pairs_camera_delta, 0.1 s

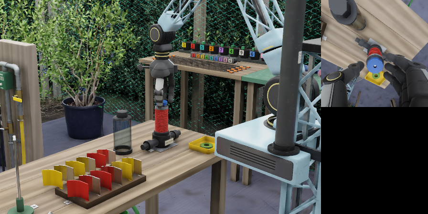R 6 -29 1998, 0 96 28, 19 -28 94, 57, tips 0 -41 176, 30 39 178, 0 39 178, -30 39 178. Camera 745, 0 -96 -28

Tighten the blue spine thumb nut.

position x=+0 y=+0 z=+0 rotation rx=-0.4 ry=-23.0 rz=-6.8 grip=-1 thumb thumb_x=+0 thumb_y=+0 thumb_z=+0 index index_x=+0 index_y=+0 index_z=+0 middle middle_x=+0 middle_y=+0 middle_z=+0 ring ring_x=+0 ring_y=+0 ring_z=+0
